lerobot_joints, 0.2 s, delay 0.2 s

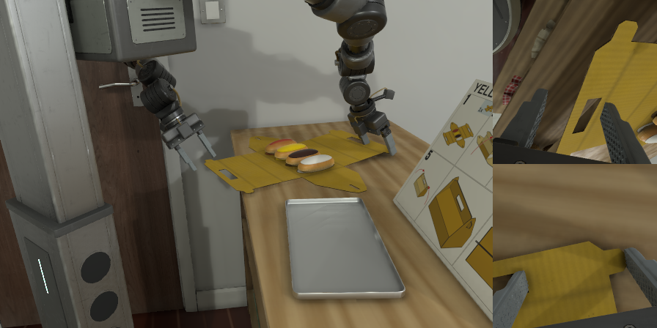R joints 72 20 -114 54 -41 -22 -31, 696 -307 23, 44 -19 -88, -39 -92 0, 99. L joints 58 24 -119 122 -20 -55 33, 304 31 36, 23 -46 -86, 85 -32 40, 56. Torso joints 869. Base. Camera -428 -773 422, 70 62 -35, 64 -76 -5
{"right_j1.pos": 72.2, "right_j2.pos": 20.5, "right_j3.pos": -114.2, "right_j4.pos": 54.1, "right_j5.pos": -41.4, "right_j6.pos": -21.7, "right_j7.pos": -31.2, "right_grip.pos": 90, "left_j1.pos": 57.9, "left_j2.pos": 23.9, "left_j3.pos": -118.9, "left_j4.pos": 121.9, "left_j5.pos": -20.4, "left_j6.pos": -55.1, "left_j7.pos": 33.2, "left_grip.pos": 51, "t1.pos": 868.8, "forward.pos": 0.0, "left.pos": 0.0, "turn_left.pos": 0.0}

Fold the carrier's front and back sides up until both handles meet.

{"right_j1.pos": 72.6, "right_j2.pos": 21.7, "right_j3.pos": -114.5, "right_j4.pos": 58.1, "right_j5.pos": -40.7, "right_j6.pos": -24.5, "right_j7.pos": -30.4, "right_grip.pos": 83, "left_j1.pos": 57.9, "left_j2.pos": 23.9, "left_j3.pos": -118.9, "left_j4.pos": 121.9, "left_j5.pos": -20.4, "left_j6.pos": -55.2, "left_j7.pos": 33.2, "left_grip.pos": 51, "t1.pos": 868.7, "forward.pos": 0.0, "left.pos": 0.0, "turn_left.pos": 0.0}
